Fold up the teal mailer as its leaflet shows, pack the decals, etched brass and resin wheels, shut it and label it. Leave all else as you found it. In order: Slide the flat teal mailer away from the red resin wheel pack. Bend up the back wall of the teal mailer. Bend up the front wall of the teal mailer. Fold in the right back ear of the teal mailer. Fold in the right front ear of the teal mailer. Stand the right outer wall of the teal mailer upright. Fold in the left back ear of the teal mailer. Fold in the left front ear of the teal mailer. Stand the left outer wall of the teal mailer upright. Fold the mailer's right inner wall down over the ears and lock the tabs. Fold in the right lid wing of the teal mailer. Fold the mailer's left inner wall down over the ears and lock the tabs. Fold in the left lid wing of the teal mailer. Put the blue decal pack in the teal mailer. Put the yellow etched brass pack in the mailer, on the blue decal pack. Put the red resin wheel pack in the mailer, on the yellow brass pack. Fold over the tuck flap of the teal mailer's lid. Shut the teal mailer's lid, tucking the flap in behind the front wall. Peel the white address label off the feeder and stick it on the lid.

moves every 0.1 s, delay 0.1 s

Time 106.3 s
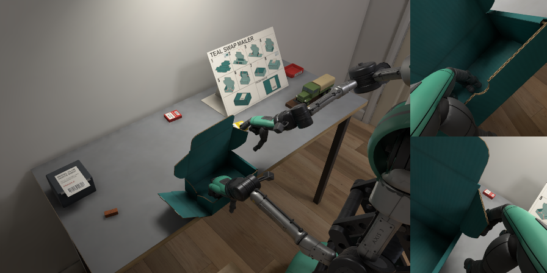C541 R535699468468595497428478566047t515516624i524578626m506578626r490540566l479539559e637654504 L513727426495600506550508414079t515500625i524406625m506407625r490459566l479461560e579680338

hold
R498500498500499501500
R495501491500499506500i500496499
R491501485500498510500
R488501482500497512500
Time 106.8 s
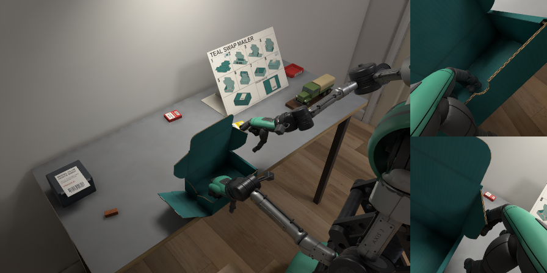C541 R534699465461592497430472565046t515516624i523576625m506578626r490540566l479539559e637656503 L513727426495600506550508414079t515500625i524406625m506407625r490459566l479461560e579680338

R485502484501497513500
R482503487502497513500i501499500
R479503492503497512500
R477504496505498511500i502502501e490504490
R478506500507499510500e489504490
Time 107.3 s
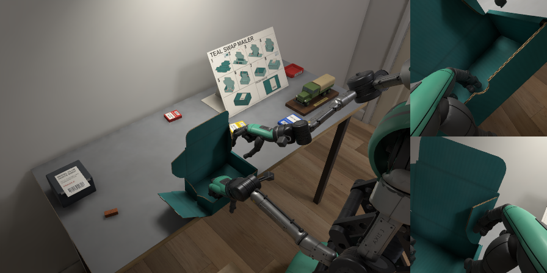C541 R524700460441581500435453560045t515516625i524574625m506578626r490540566l479539559e635661498 L513727426495600506550508414079t515500625i524406625m506406625r490459566l479461560e579680338

R479506502508499510500i501504501e490504490
R479506506508499509500 Lm500507502
R480505509507500508500i500504500
R482506510506500507500m500501500
R488504507504500504500m500502500
